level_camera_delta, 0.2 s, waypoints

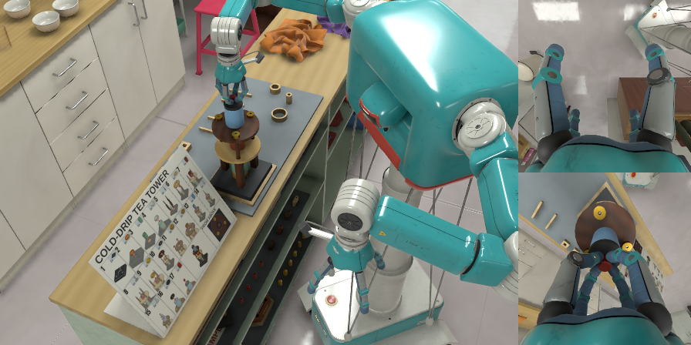R -120 967 1189, -1 100 0, -37 0 -93, 12, tips 0 -11 122, 12 0 122, 0 14 122, -13 0 122. L 125 905 561, 0 100 0, -34 0 94, 126, tips 0 73 123, 73 0 123, 0 -73 123, -73 0 123. Base. Camera 2118, -4 73 68, 100 5 0

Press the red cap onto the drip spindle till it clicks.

R501513500501501498489t500516490i477500485m500477485r522500486 L499500500500500500500 B500500500
